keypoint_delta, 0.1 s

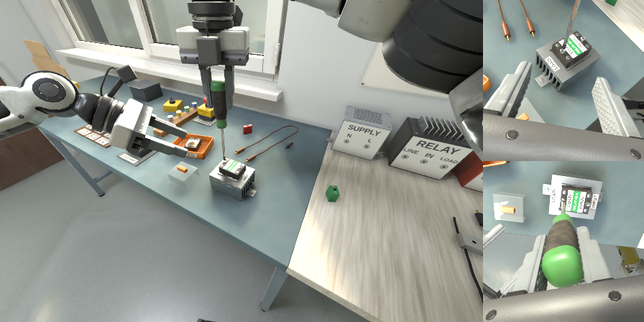R -44 149 347, 0 100 0, 99 0 -15, 29. L -138 233 324, 79 59 20, 24 0 -97, 64. Base. Head 6 42. Camera 397, 0 67 74, 100 0 0

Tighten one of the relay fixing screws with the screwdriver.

R499500500510501484489501518 L500500500
